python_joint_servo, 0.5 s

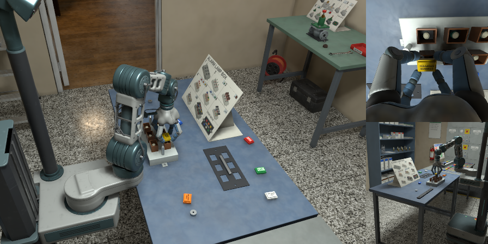R joints -8 -39 6 122 -1 52 3, 435 251 105, 0 1 -100, 71 70 0, 47, tips 0 -34 157, 34 0 157, 0 33 157, -33 0 157. Torso joints 595. Base. Camera 123 -855 1045, 27 75 -60, 95 -31 3
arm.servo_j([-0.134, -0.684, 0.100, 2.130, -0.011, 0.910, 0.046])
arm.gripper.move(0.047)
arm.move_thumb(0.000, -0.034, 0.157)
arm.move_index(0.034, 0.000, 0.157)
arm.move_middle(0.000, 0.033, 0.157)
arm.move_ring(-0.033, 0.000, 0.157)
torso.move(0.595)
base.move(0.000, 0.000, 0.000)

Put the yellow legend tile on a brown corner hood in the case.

arm.servo_j([-0.136, -0.691, 0.119, 2.144, 0.002, 0.877, 0.028])
arm.gripper.move(0.033)
arm.move_thumb(0.000, -0.031, 0.156)
arm.move_index(0.028, 0.000, 0.155)
arm.move_middle(0.000, 0.027, 0.156)
arm.move_ring(-0.028, 0.000, 0.155)
